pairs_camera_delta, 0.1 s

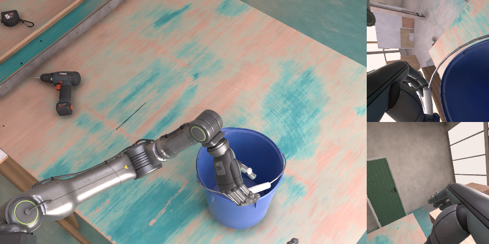R 177 283 1274, 16 -31 94, 95 -21 -23, 114, tips 18 -13 147, 25 124 148, 5 125 149, -15 125 145, -33 123 122. L 197 192 1734, 76 33 56, 18 -94 30, 47, tips 18 -24 148, 25 -88 149, 5 -88 149, -15 -88 145, -33 -91 130. Camera 1847, -5 -58 -81

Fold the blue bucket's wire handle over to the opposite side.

R: position x=+0 y=+0 z=+0 rotation rx=+0.0 ry=+0.0 rz=+0.0 | L: position x=-5 y=-54 z=-15 rotation rx=-9.1 ry=-4.6 rz=+3.3 grip=-1 thumb thumb_x=+0 thumb_y=+0 thumb_z=+0 index index_x=+0 index_y=+1 index_z=+0 middle middle_x=+0 middle_y=+0 middle_z=+0 ring ring_x=+0 ring_y=-1 ring_z=+0 little little_x=+0 little_y=+0 little_z=+0
